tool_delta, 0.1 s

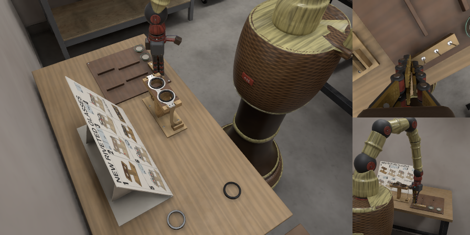R -68 812 854, -1 100 0, 0 0 100, 0. Base. Camera 858, 1 80 60, 100 -1 0

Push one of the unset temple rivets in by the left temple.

R500499497500500500499 B500500500
